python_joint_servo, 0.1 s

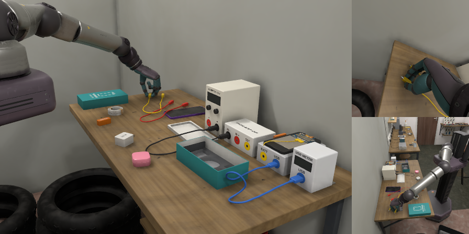R joints -42 92 -62 40 34 47 69, 752 208 16, 4 4 -100, 73 -68 0, 10, tips 15 32 125, 24 58 126, 7 55 126, -10 41 66, -22 39 59. Torso joints 791. Base. Camera -229 -730 408, 73 59 -35, 63 -78 0
arm.servo_j([-0.734, 1.613, -1.075, 0.695, 0.594, 0.824, 1.198])
arm.gripper.move(0.010)
arm.move_thumb(0.015, 0.032, 0.125)
arm.move_index(0.024, 0.058, 0.126)
arm.move_middle(0.007, 0.055, 0.126)
arm.move_ring(-0.010, 0.041, 0.066)
arm.move_little(-0.022, 0.039, 0.059)
torso.move(0.791)
base.move(0.000, 0.000, 0.000)

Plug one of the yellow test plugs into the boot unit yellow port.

arm.servo_j([-0.731, 1.616, -1.075, 0.688, 0.594, 0.827, 1.200])
arm.gripper.move(0.000)
arm.move_thumb(0.016, 0.049, 0.119)
arm.move_index(0.023, 0.049, 0.123)
arm.move_middle(0.006, 0.050, 0.122)
arm.move_ring(-0.010, 0.041, 0.063)
arm.move_little(-0.021, 0.039, 0.057)
